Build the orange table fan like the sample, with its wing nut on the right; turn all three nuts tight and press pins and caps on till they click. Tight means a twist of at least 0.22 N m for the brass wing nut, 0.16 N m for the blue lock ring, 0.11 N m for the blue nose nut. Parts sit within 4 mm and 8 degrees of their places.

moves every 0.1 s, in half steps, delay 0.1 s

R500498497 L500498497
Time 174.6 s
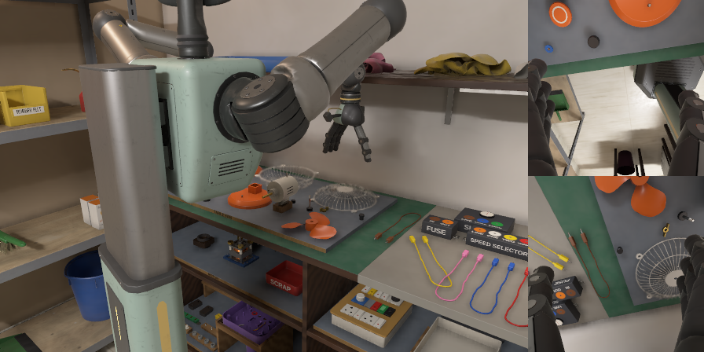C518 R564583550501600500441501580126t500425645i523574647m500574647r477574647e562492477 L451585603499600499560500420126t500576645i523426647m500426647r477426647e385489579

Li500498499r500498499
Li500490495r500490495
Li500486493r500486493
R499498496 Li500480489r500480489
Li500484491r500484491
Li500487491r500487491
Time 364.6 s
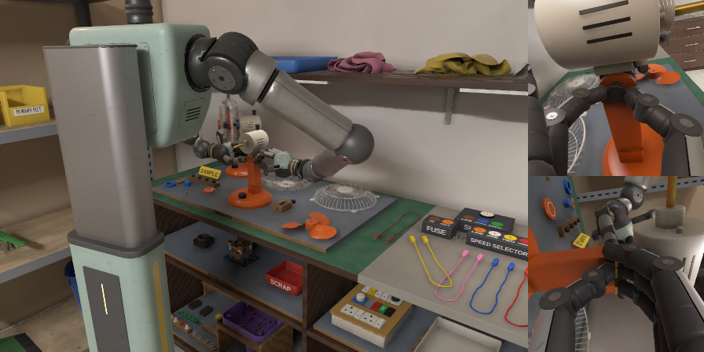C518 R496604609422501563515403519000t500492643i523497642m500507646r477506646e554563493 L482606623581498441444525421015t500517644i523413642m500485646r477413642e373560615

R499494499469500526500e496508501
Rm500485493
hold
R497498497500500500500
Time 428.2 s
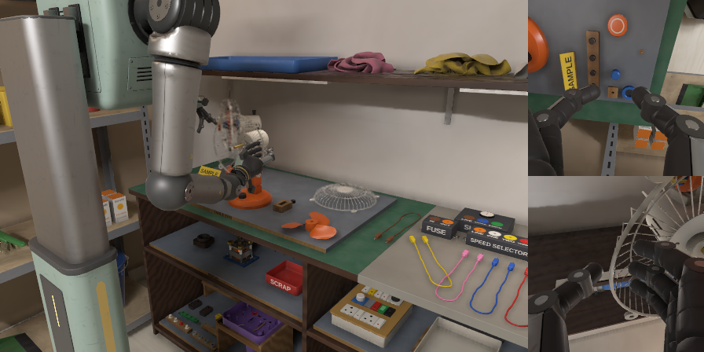C518 R499589585545474586413507548028t500476645i523527646m500521646r477522646e450574453 L430584641506600505435508424031t500525645i523400632m500476646r477397629e360489620

Ri500498501
hold
Ri500497500
Ri500497500
Ri500498500 Lt500501500i500498498
Lt500507502i500501501m500492503r500504504
Lt500524505i500509507m500478505r500513510
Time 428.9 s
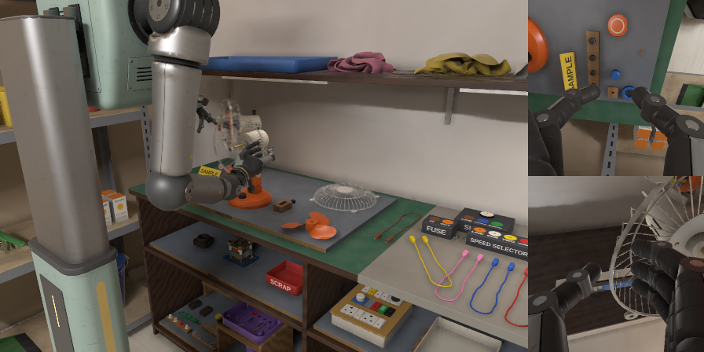C518 R499589585545474586413507548029t500476645i523523647m500522647r477523647e450574453 L430584641506600505435508424032t500526645i523401632m500476646r477397629e360489620

Lt500540502i500518511m500460502r500523515
Lt500540499i500523512m500459498r500524514
Lt500533495i500518509r500518509
Lm500483496
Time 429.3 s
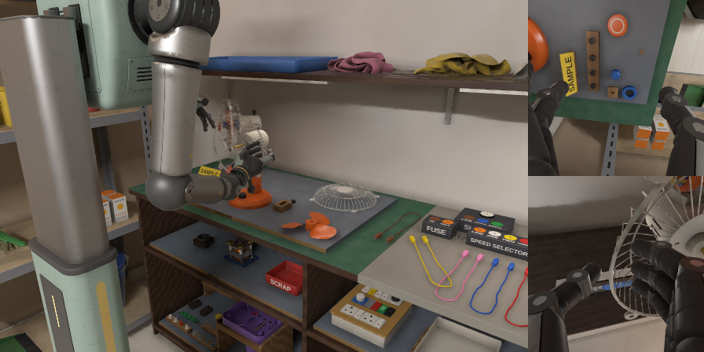C518 R499589585545474586413507548029t500476645i523523647m500522647r477523647e450574453 L430584641506600505435508424106t500561649i523420644m500437650r477419643e360489620

hold
Lr500502501
hold
L497500497500502500500t500499500i500502500m500502500r500503501
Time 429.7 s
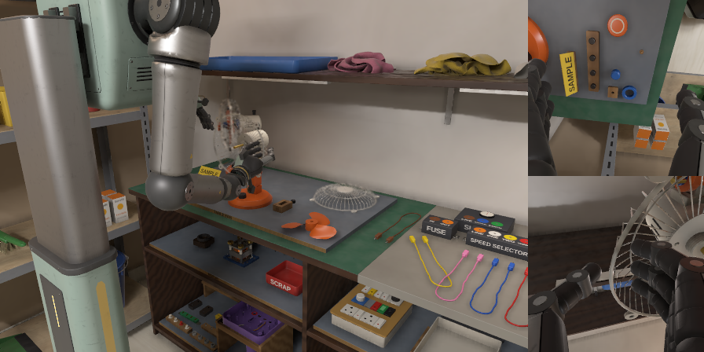C518 R499589585545474586413507548029t500476645i523523647m500522647r477523647e450574453 L430584641506600505435508424126t500574645i523426647m500426647r477426646e360489620

R496500490 L490512501501516501500t500495500i500506500m500505500r500506500
R491504478 L480528508501534504500t500491500i500509500m500508500r500509500
R483508464 L465546515501554504500t500489500i500510500m500510500r500511500
R481512450499502501500 L454560521501572504500t500490500i500510500m500511500r500511500
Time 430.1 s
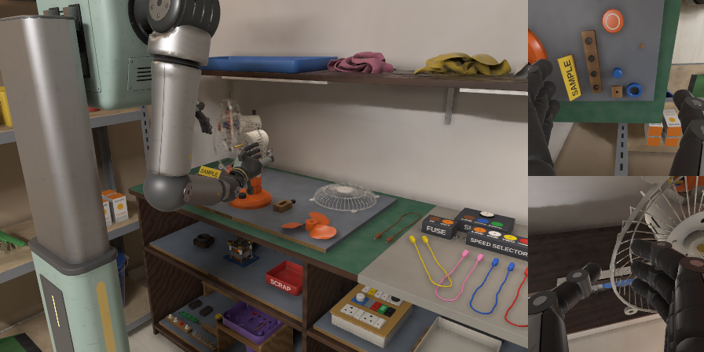C518 R497590581545474586412507548029t500476645i523523647m500522647r477523647e449574449 L426590643505600504419506442115t500567645i523435647m500434647r477435647e358491619

R489516434493502507500 L447568524503582506500t500492500i500511500m500511500r500511500
R502516422482502513500 L447568524503582506500t500494500i500511500m500511500r500511500e496512498
R518516410475504520500 L448568523500582506500t500494500i500511500m500511500r500511500
R528514406471506524500 L451568523500582506500t500494500i500511500m500511500r500511500
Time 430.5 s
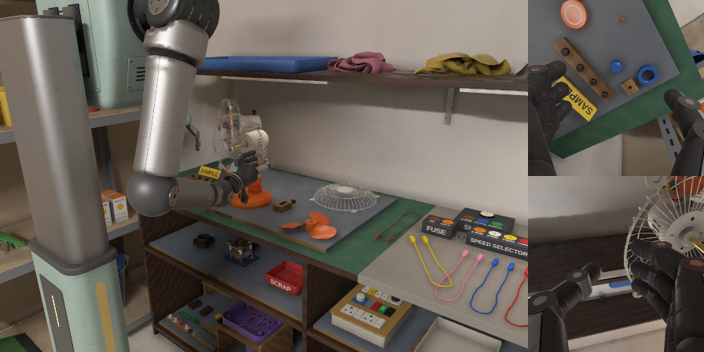C518 R497594568547486587413506548029t500476645i523523647m500522647r477523647e446571438 L416603648503600502400503491096t500559646i523446647m500446647r477446647e356494619

R531516407466508525500e475466420 L451570523501584504500t500493500i500511500m500511500r500511500
R530516408466508525500e478466428 L449568525500582503500t500492499i500511500m500511500r500511500
R531516407466508525500e487464433 L448568526500582503500t500491499i500505500m500504500r500505500
R531514407466508525500e497464438 L451566523500580503500t500491500i500505500m500505500r500505500
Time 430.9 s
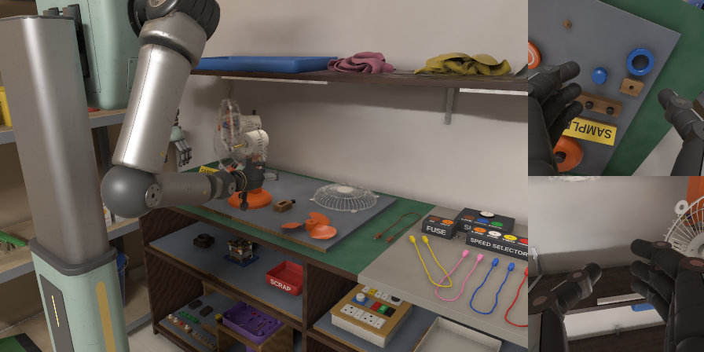C518 R504598546552521583415501553029t500476645i523523647m500522647r477523647e441562417 L403621654501600500417501556075t500551645i523459647m500459647r477460647e359500619

R531516407466508525500e501466445 L461552517500566503500t500490500i500504500m500504500r500503500
R533518405466510525500 L474536510500546503500t500490500r500503500e510528496
R532516408466510525500 L487516504500524500500t500491499i500506499m500506499r500506499e503518497
R531516409466510525500 L494504500t500500499i500501500m500501500r500501500
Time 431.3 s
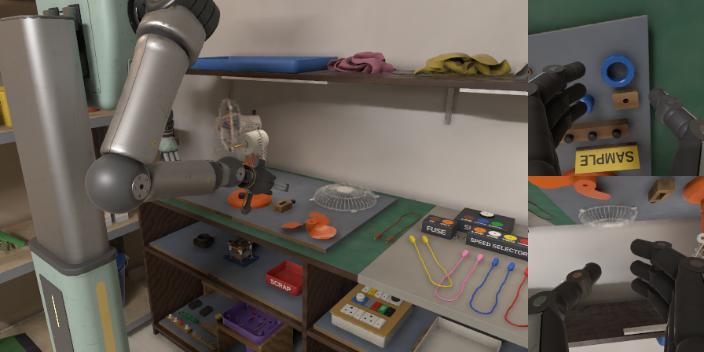C518 R510603526550550571419499558029t500476645i523523647m500522647r477523647e442554405 L397629657500600499443501582061t500541645i523463647m500463647r477463647e361504619

R532518408466510525500 Lt500499500
R531518412468510524500 Lt500499500
R527512429474508519500
R519510450481506515500
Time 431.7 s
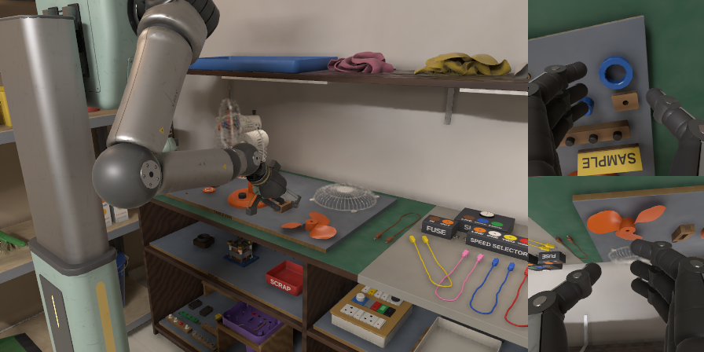C518 R516606509544571555423499563029t500476645i523523647m500522647r477523647e449550398 L397629658500600499443501582059t500540645i523463647m500463647r477463647e361504619

R508504473490504507500
R502500490
hold
hold
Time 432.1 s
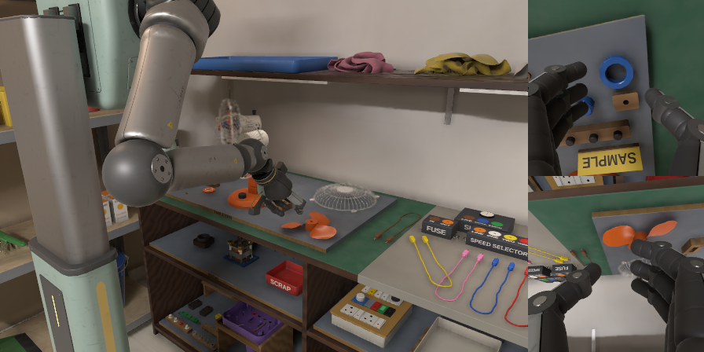C518 R517607504542576549424500565029t500476645i523523647m500522647r477523647e454548395 L397629658500600499443501582059t500539645i523463647m500463647r477463647e361504619

hold
hold
R501502499 L503498497
L503498497
hold
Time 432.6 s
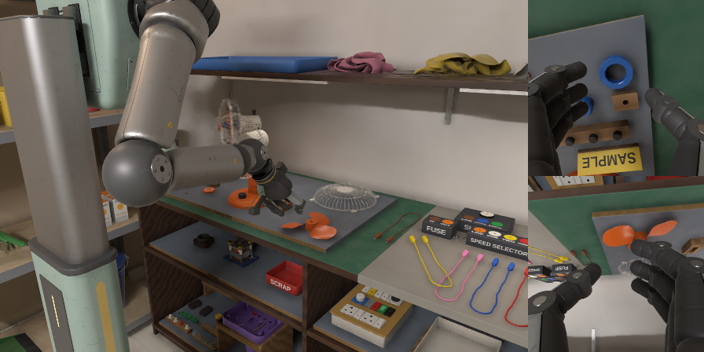C518 R517608504542576549424500565029t500476645i523523647m500522647r477523647e454548395 L397629658500600499443501582059t500539645i523463647m500463647r477463647e362504619

hold
L500508497
L500522497
L499538496
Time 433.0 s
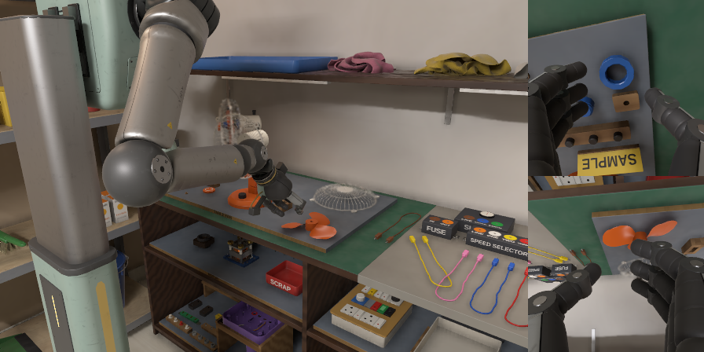C518 R517608504542576549424500565029t500476645i523523647m500522647r477523647e454548395 L398631658500600499443501582059t500539645i523463647m500463647r477463647e362505618

L500546497501500501500
L500542497
L500530497
L500516497
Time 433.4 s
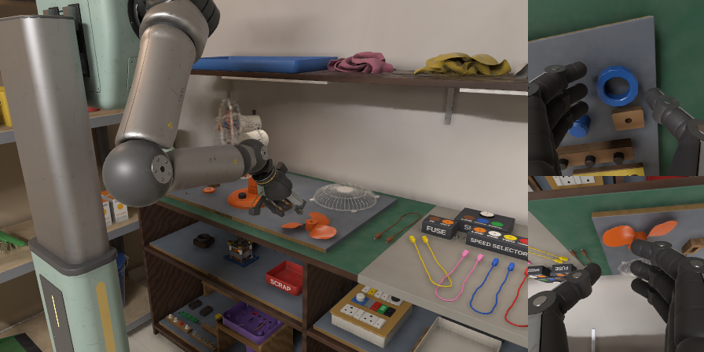C518 R518608505542576549424500565029t500476645i523523647m500522647r477523647e454548395 L397641658499600499443500582059t500539645i523463647m500463647r477463647e367513617

L500508497
L499502499
hold
hold
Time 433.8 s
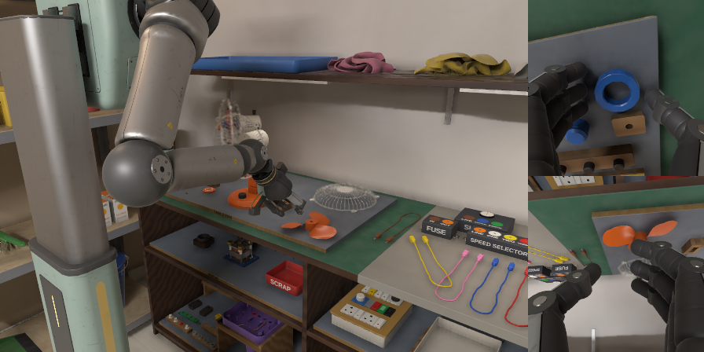C518 R517608504542576549424500565029t500476645i523523647m500522647r477523647e454548395 L397642658500600499443500582059t500539645i523463647m500463647r477463647e368514617

Lt500498500i500502500m500502500r500502500
Lt500495500i500505500m500505500r500505500
Lt500492500i500509500m500509500r500509500
Lt500489500i500511500m500512500r500512500
Lt500495500i500503500m500504500r500504500
Lt500492499i500504499m500504499r500504499
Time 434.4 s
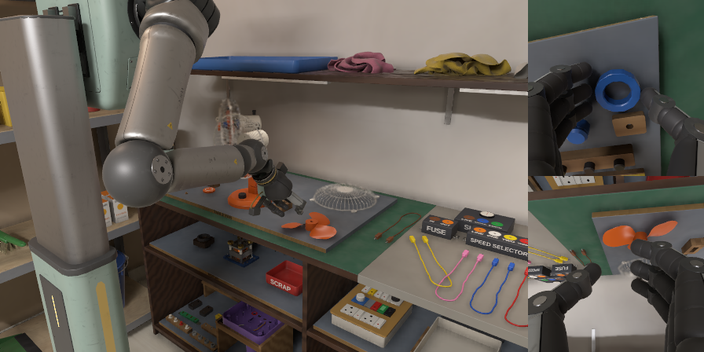C518 R517608504542576549424500565029t500476645i523523647m500522647r477523647e454548395 L398642657500600499443500582044t500532645i523471647m500470647r477471647e368514617

Lt500484496i500507498m500509498r500507498
Lt500475491i500513496m500515496r500512496
Lt500476491i500512497m500516496r500511497
Lt500476491i500511497m500522495r500510498
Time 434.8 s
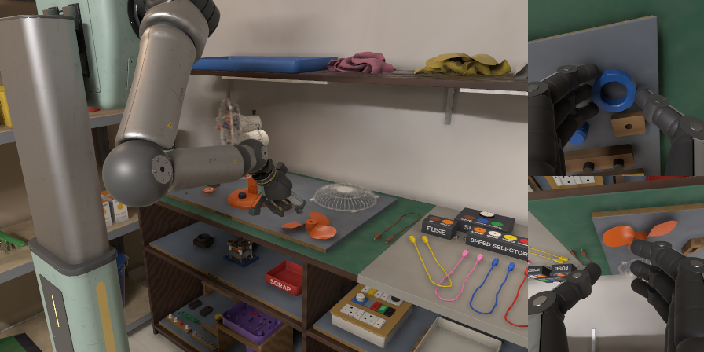C518 R517608504542576549424500565029t500476645i523523647m500522647r477523647e454548395 L397642658500600499443500582040t500526644i523477645m500468647r477479645e368514617

Lm500523495
hold
Lm500523494r500507498
L500498497
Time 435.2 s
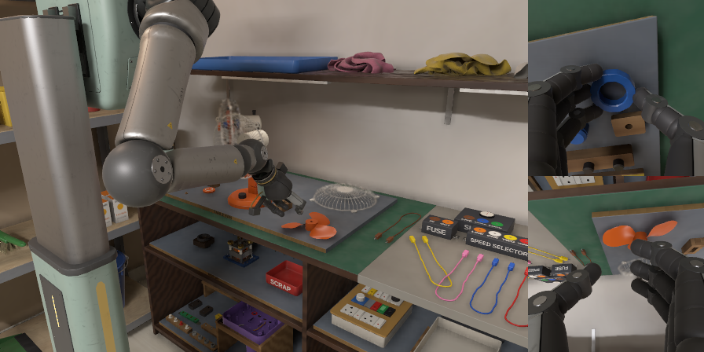C518 R517608504542576549424500565029t500476645i523523647m500522647r477523647e454548395 L397642658500600499443500582040t500526644i523478645m500469647r477480645e368514617

L500484497
L500468497501498499500
L503454492504490496500
L506450483507478493500
